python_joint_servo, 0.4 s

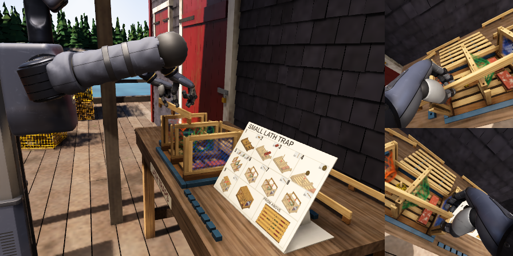R joints 105 19 -96 103 66 -81 91, 537 18 326, -1 6 -100, 100 -3 -1, 29, tips 15 25 124, 23 69 125, 7 69 125, -10 40 66, -22 39 60. L joints 100 66 -101 121 58 -57 74, 543 231 286, 10 -21 -97, -99 -7 -9, 4, tips 15 -37 125, 24 -56 125, 7 -55 126, -10 -43 55, -22 -41 51. Torso joints 821. Base. Camera 146 -1054 545, 36 89 -27, 93 -37 2
right.servo_j([1.824, 0.325, -1.674, 1.806, 1.159, -1.414, 1.584])
right.gripper.move(0.029)
right.move_thumb(0.015, 0.025, 0.124)
right.move_index(0.023, 0.069, 0.125)
right.move_middle(0.007, 0.069, 0.125)
right.move_ring(-0.010, 0.040, 0.066)
right.move_little(-0.022, 0.039, 0.060)
left.servo_j([1.746, 1.148, -1.769, 2.105, 1.004, -0.995, 1.286])
left.gripper.move(0.004)
left.move_thumb(0.015, -0.037, 0.125)
left.move_index(0.024, -0.056, 0.125)
left.move_middle(0.007, -0.055, 0.126)
left.move_ring(-0.010, -0.043, 0.055)
left.move_little(-0.022, -0.041, 0.051)
torso.move(0.821)
base.move(0.000, 0.000, 0.000)

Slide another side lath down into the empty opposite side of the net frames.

right.servo_j([1.798, 0.259, -1.676, 1.756, 1.134, -1.409, 1.608])
right.move_index(0.023, 0.068, 0.125)
right.move_ring(-0.010, 0.040, 0.065)
right.move_little(-0.021, 0.039, 0.060)
left.servo_j([1.712, 1.099, -1.763, 2.097, 0.990, -0.947, 1.263])
left.gripper.move(0.000)
left.move_thumb(0.017, -0.059, 0.116)
left.move_index(0.022, -0.045, 0.122)
left.move_middle(0.006, -0.044, 0.120)
left.move_ring(-0.010, -0.043, 0.056)
left.move_little(-0.021, -0.041, 0.052)
